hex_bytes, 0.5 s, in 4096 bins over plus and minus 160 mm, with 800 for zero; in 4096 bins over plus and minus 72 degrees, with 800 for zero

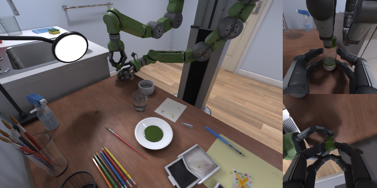R -149 363 765, -1 100 0, -92 -1 -38, 18, tips 18 -17 146, 18 17 146, -18 5 145, -18 -5 145. L -141 421 752, -85 25 -46, -48 0 88, 30, tips 19 22 146, 18 -23 146, -18 -24 146, -18 23 146. Camera 459, -1 62 79, 100 1 0

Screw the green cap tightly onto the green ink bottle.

8227A28067FD7FFB79FC18057CE8227F382982780082382F8007E38377FD7FE7F77FD7FC7FEE1F800800800800800800800800800800800800
